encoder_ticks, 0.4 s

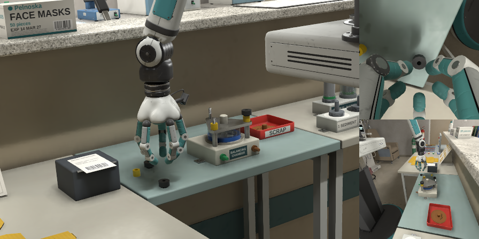R joints -34 50 107 0 23 -110, 469 272 81, 0 0 -100, -80 59 0, 39, tips 0 -27 146, 26 -8 146, 16 22 146, -16 22 147, -26 -9 147. Torso joints 799. Base. Camera -677 972 532, 81 -53 -26, -56 -82 -6
1666,2621,3264,2045,2306,800,39,0,-27,146,26,-8,146,16,22,146,-16,22,147,-26,-9,147,799,0,0,2048

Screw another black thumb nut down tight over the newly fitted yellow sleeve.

1666,2707,3220,2045,2264,801,39,0,-28,146,26,-8,146,16,22,146,-16,22,147,-26,-9,146,799,0,0,2048
